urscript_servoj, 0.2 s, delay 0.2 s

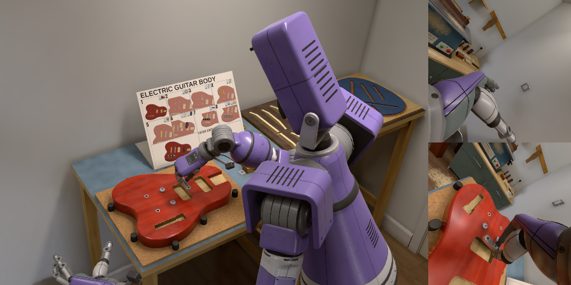R joints 39 25 -27 116 28 -77 -27, 494 -112 114, 34 -23 -91, 56 83 -1, 2, tips 15 34 124, 16 58 126, 7 45 63, -11 43 56. L joints 6 26 49 115 83 -51 55, 430 432 309, 72 -69 0, -69 -71 12, 96, tips 15 12 123, 21 -106 124, 4 -106 125, -13 -107 122. Torso joints 489. Base. Camera -164 978 1181, 37 -73 -58, -88 -48 5
servoj([0.6731, 0.4420, -0.4678, 2.0187, 0.4874, -1.3421, -0.4630]) # right
rq_move(249) # right
set_thumb([0.015, 0.034, 0.124]) # right
set_index([0.016, 0.058, 0.126]) # right
set_middle([0.007, 0.045, 0.063]) # right
set_ring([-0.011, 0.043, 0.056]) # right
servoj([0.0993, 0.4599, 0.8471, 2.0113, 1.4493, -0.8839, 0.9565]) # left
rq_move(0) # left
set_thumb([0.015, 0.012, 0.123]) # left
set_index([0.021, -0.106, 0.124]) # left
set_middle([0.004, -0.106, 0.125]) # left
set_ring([-0.013, -0.107, 0.122]) # left
set_torso([0.489])
set_base([0.000, 0.000, 0.0000])

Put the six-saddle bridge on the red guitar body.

servoj([0.7684, 0.3414, -0.5568, 1.8417, 0.4972, -1.2625, -0.5460]) # right
rq_move(255) # right
set_thumb([0.018, 0.048, 0.120]) # right
set_index([0.018, 0.044, 0.121]) # right
set_middle([0.007, 0.045, 0.062]) # right
set_ring([-0.010, 0.043, 0.056]) # right
servoj([0.0988, 0.4593, 0.8478, 2.0121, 1.4508, -0.8843, 0.9557]) # left
set_base([0.000, 0.000, -0.0001])
